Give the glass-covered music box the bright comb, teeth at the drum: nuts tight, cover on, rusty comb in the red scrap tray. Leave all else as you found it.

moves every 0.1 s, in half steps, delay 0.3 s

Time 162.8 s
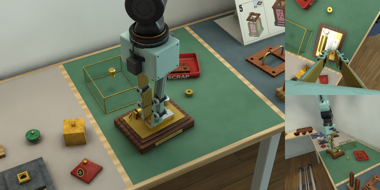C541 R501695455500600500568500426022e557508443

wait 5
R500496500500502500510
R500496500500502500509
hold
hold
hold
hold
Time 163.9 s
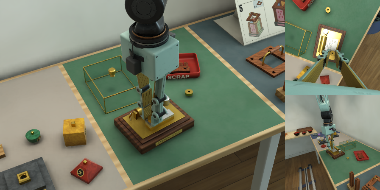C541 R501695455500600500566500425027e557508443

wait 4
R500502500
hold
hold
hold
R500492500500492500500
R500480500500480500500
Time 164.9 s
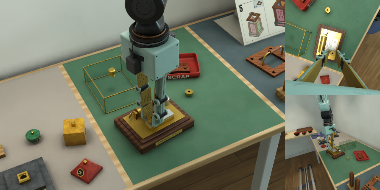C541 R501695455500600500566500425032e557508443

R501464502500466500500
R504458507500454500500
R516468523500442500500
R528484542500436500500
R537496555499434498500
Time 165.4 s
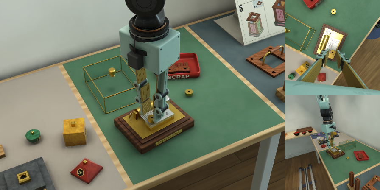C541 R501690455500600500578500438032e560505443

R540500560499432498500
R541500562500432500500
R543500561502430499500
R540500560502430499500
R540500560502430499500
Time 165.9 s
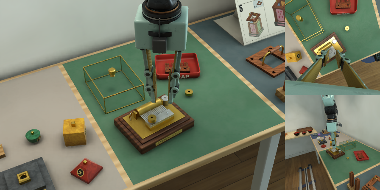C541 R510687467500600499600500493032e566500450

R543500561502430499500
R542500559502430499500
R540502560504430498500
R536512556504430498500
R531522547502428499500
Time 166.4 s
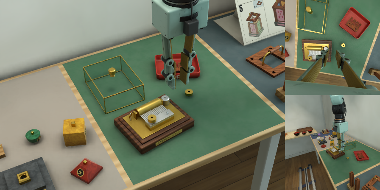C541 R521687483499600499584501554032e573498461

R522540534501428497500
R515556520504432498500
R505558509504442498500
R503550501502456499500
R500534500503470501500
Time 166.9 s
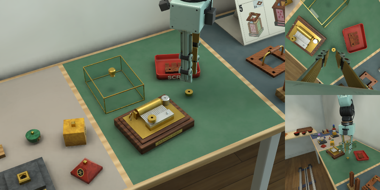C541 R529693495500600499534501594032e575501472

R500522500503482501500
R500510500501492502500
R500504500500498500500
hold
hold
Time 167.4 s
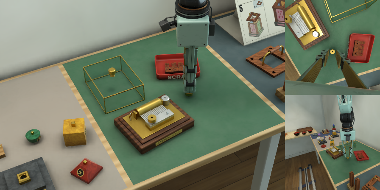C541 R529703496500600500503500600032e568508475

hold
R500508500
R500518500
R500526500
R500524500
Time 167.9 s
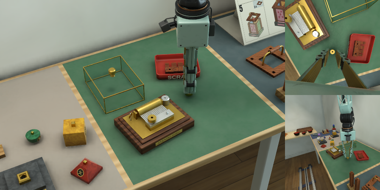C541 R530703496500600500503500600032e568509476

R500518500
R500512500
hold
hold
R500500500500500500468
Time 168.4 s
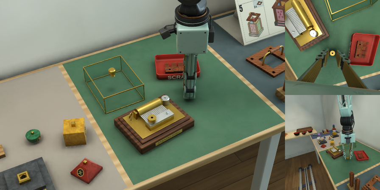C541 R530709496500600500503500600032e565513477

R500500500
hold
hold
hold
hold
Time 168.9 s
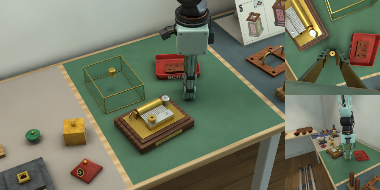C541 R530709496500600500503500600022e564513477

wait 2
R500492500500492500500
R500480500500482500500
R500462500500468500500
R500448500500454500500
R499432498500440500500
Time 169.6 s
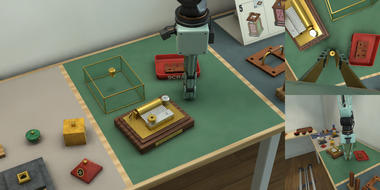C541 R530709496500600500501500600022e564513477

R498424496499430498500
R495430489499424498500
R489446479499424498500
R482468464499424498500
R476482454500424500500
